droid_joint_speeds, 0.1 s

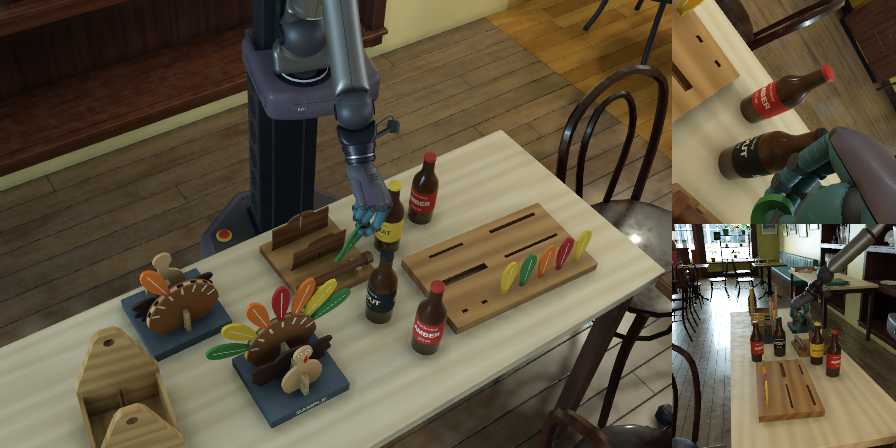R joints 1 23 -3 110 11 10 -38, 564 -32 174, 5 -27 -96, 95 31 -4, 1, tips 15 37 124, 24 54 125, 6 54 125, -10 42 56, -22 42 51. Torso joints 622. Base. Camera 1608 -523 1401, -63 26 -73, 33 94 5

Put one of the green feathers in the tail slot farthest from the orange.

[0.47, 0.00, 0.07, 0.38, -0.34, -0.87, -0.27, 1.00, 0.000, 0.000, 0.000, 0.000, 0.000, 0.000, 0.000, 0.000, 0.000, 0.000, 0.000, 0.000, 0.000, 0.000, 0.000, 0.000, 0.000, 0.000, 0.00]
